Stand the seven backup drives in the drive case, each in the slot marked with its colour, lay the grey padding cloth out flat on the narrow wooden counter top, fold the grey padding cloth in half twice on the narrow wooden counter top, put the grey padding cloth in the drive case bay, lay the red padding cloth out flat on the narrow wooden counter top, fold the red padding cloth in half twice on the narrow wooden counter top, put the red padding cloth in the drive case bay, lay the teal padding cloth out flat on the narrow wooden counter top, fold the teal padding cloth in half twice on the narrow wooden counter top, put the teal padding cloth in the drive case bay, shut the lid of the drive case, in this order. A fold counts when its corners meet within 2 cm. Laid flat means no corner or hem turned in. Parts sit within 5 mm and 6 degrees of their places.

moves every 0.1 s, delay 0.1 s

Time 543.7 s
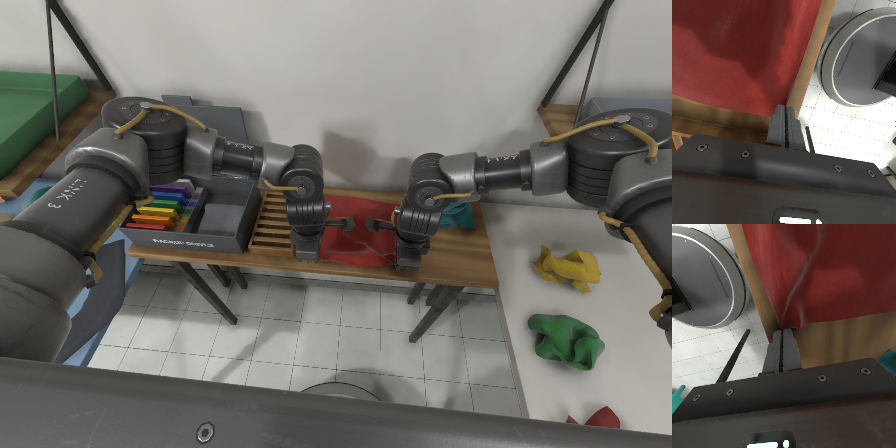C554 R542665338501600505510495599002e591562322 L487664342501600504490504401002e433568337 E506554

hold
L499501499
R500500500
hold
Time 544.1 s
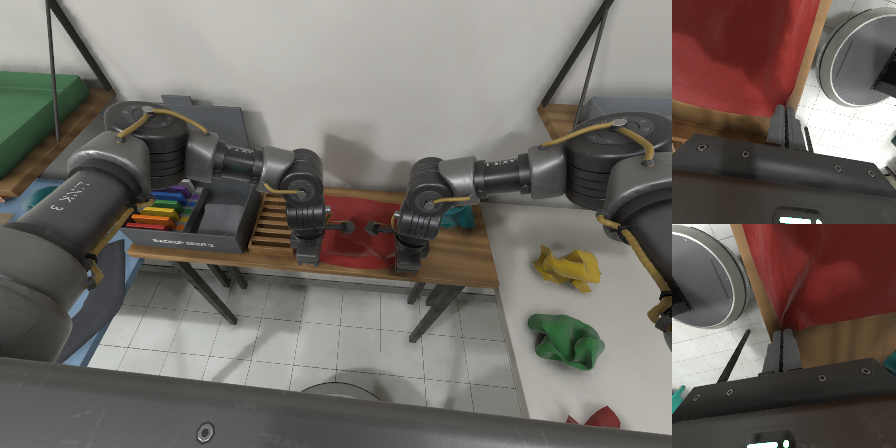C554 R542666337501600505510495599002e591563322 L487665341501600504490504401002e433569337 E506554

hold
R500500500500500500510
R500500500500500500508
hold
hold
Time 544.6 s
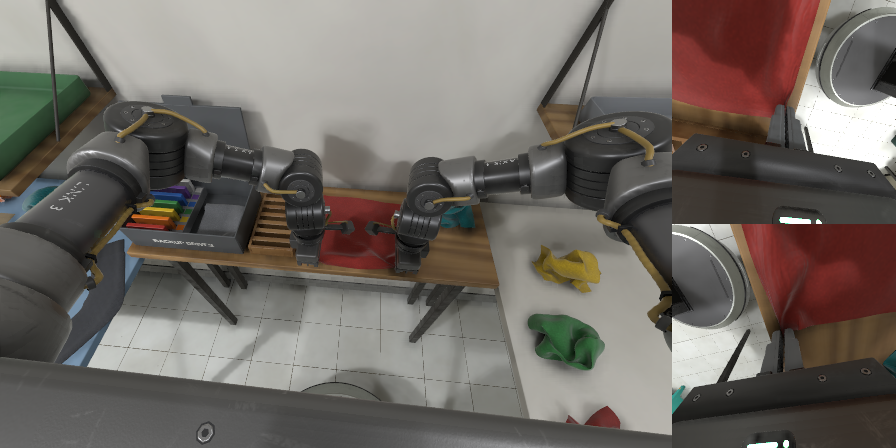C554 R542666337501600505510495599010e591563322 L487665341501600504490504401002e432569337 E506554

R500500500500500500509
hold
hold
hold
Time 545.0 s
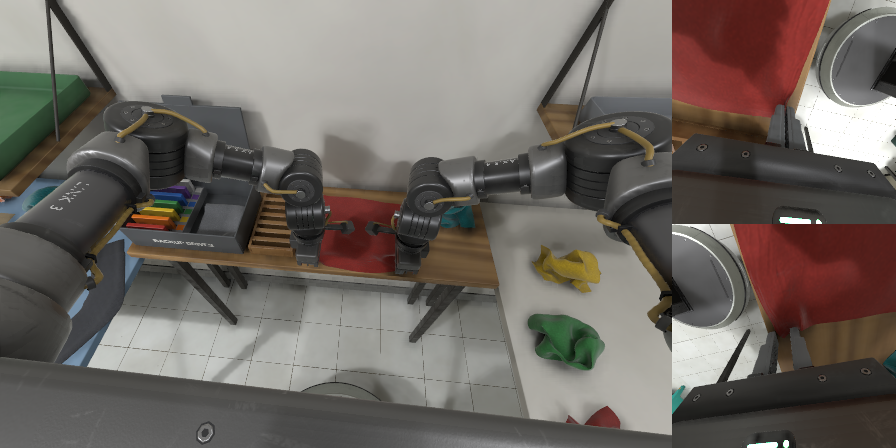C554 R542666337501600505510495599019e591563322 L487665341501600504490504401002e432569337 E506554

R500499500500500500507
R500498499
R500496499
R500493499
